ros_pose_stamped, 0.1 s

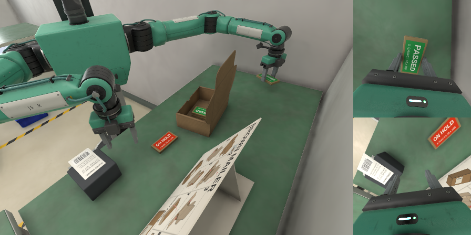R 563 9 928, 0 0 -100, 22 97 0, 72. L 422 795 856, 1 1 -100, 3 100 1, 55. Base. Camera 981 33 1339, -70 28 -66, 43 90 -7
right_pose: {position: {x: 0.5632, y: 0.0091, z: 0.9281}, orientation: {x: -0.112, y: -0.994, z: -0.001, w: 0.000}}
right_gripper: {position: 0.0718}
left_pose: {position: {x: 0.4219, y: 0.7951, z: 0.8562}, orientation: {x: 0.017, y: 1.000, z: 0.006, w: 0.003}}
left_gripper: {position: 0.0548}
base: {forward: 0.0000, left: 0.0000, turn_left: 0.000}

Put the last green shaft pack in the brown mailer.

right_pose: {position: {x: 0.5633, y: 0.0091, z: 0.9282}, orientation: {x: -0.112, y: -0.994, z: -0.001, w: 0.000}}
left_pose: {position: {x: 0.3877, y: 0.7555, z: 0.8757}, orientation: {x: -0.018, y: 1.000, z: 0.000, w: -0.001}}
left_gripper: {position: 0.0497}
